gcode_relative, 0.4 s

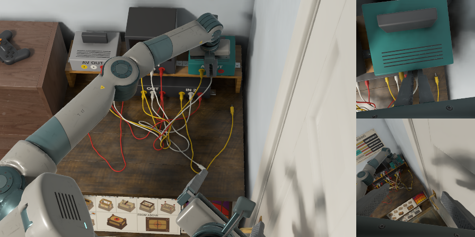R 303 -225 677, 66 30 -69, 5 -93 -36, 128. L 868 253 139, 14 2 -99, 62 -78 7, 11. Base. Camera -41 -419 1527, 41 38 -83, 66 -75 -1

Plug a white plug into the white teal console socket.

T1 G91 G1 X1.1 Y1.5 Z0.0
T2 G91 G1 X-5.2 Y-3.2 Z-1.1 A-0.4 B-0.1 C0.2 S0.2
M100 (base) 0.3 0.1 0.0
